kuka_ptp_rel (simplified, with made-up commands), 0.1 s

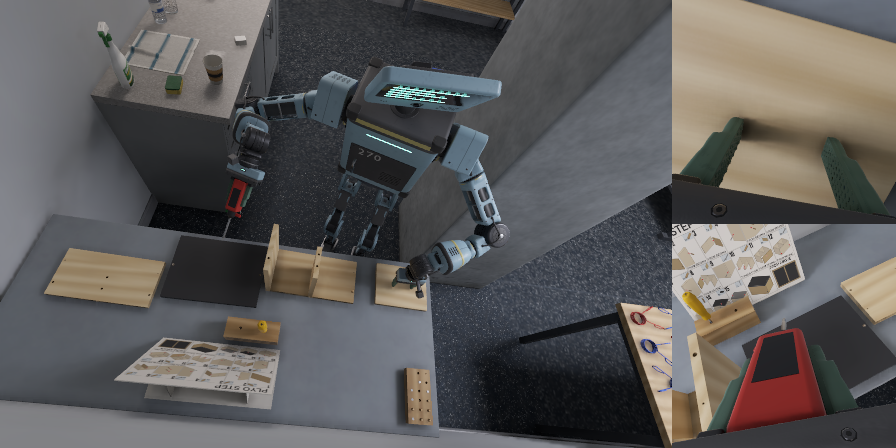R joints 37 66 -7 126 51 -77 37, 493 -398 1121, 76 0 -65, 0 -100 0, 42. L joints 50 52 -64 106 54 -81 66, 391 287 790, 2 1 -100, 28 -96 0, 70. Torso joints 492. Base. Camera 967 -12 2058, -50 -5 -87, -35 92 15

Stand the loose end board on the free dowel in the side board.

R: GRIP(31.9)
L: PTP_REL {A1 -1.32, A2 0.39, A3 -0.39, A4 2.76, A5 -1.40, A6 -0.39, A7 2.36}
L: GRIP(70.2)
